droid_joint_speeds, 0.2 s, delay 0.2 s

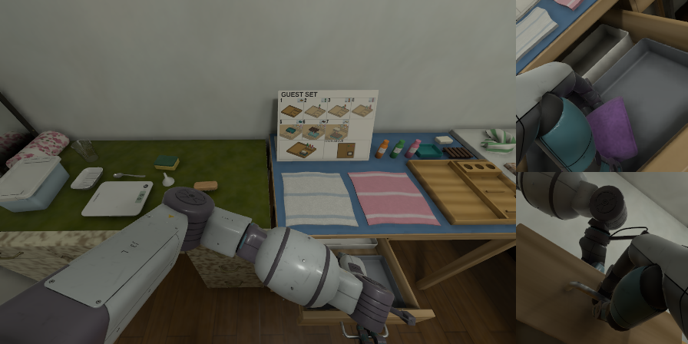R joints -6 50 -47 101 -123 -89 143, 290 -296 673, 97 1 -23, 23 -1 97, 0, tips 21 51 152, 29 64 154, 6 62 153. L joints 85 -1 -111 104 20 -88 103, 421 -283 663, -4 1 -100, -97 25 4, 76, tips 21 -9 153, 30 -107 155, 5 -106 154. Torso joints 442. Base. Head 0 46. Camera 215 0 1398, 70 0 -72, 0 -100 0

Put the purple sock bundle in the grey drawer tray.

[0.00, 0.00, 0.00, 0.01, 0.00, 0.00, 0.00, 1.00, 0.000, 0.000, 0.000, 0.000, 0.000, 0.000, 0.000, 0.000, 0.000, 0.15, 0.01, 0.08, 0.22, 0.07, -0.16, 0.04, 0.29, 0.000, 0.019, -0.002, 0.000, -0.018, 0.000, 0.000, -0.010, 0.000, -0.001, 0.000, 0.000, 0.00, 0.00, 0.00]
